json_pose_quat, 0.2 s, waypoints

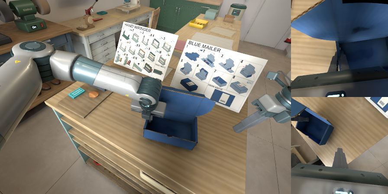R 560 -297 152, 1 31 -95, 35 -89 -29, 0. L 593 47 46, 31 0 -95, -3 -100 -1, 9. Base. Camera 188 2 576, 71 12 -69, 22 -97 6
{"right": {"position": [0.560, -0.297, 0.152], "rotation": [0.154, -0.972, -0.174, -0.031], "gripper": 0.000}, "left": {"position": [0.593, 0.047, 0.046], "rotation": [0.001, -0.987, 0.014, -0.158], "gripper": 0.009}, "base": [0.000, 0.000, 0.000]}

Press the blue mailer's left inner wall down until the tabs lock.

{"right": {"position": [0.560, -0.296, 0.151], "rotation": [0.155, -0.973, -0.169, -0.033]}, "left": {"position": [0.593, 0.047, 0.045], "rotation": [-0.002, -0.987, 0.015, -0.159], "gripper": 0.000}}
